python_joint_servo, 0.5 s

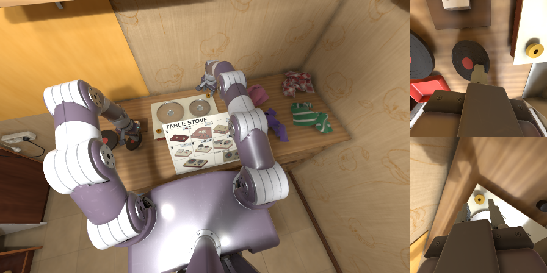R joints 1 73 4 46 1 42 48, 682 -200 112, 26 0 -97, -74 -65 -20, 44. L joints 9 40 31 83 -1 25 -26, 472 252 85, 1 1 -100, -30 -95 -1, 0. Torso joints 774. Base. Camera 7 -15 831, 46 -11 -88, -23 -97 0
right.servo_j([0.020, 1.280, 0.062, 0.796, 0.012, 0.739, 0.839])
right.gripper.move(0.044)
left.servo_j([0.150, 0.699, 0.539, 1.455, -0.014, 0.435, -0.447])
left.gripper.move(0.000)
torso.move(0.774)
base.move(0.000, 0.000, 0.000)

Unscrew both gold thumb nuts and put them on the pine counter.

right.servo_j([0.020, 1.278, 0.063, 0.797, 0.012, 0.738, 0.839])
left.servo_j([0.102, 0.705, 0.561, 1.468, -0.017, 0.396, -0.396])
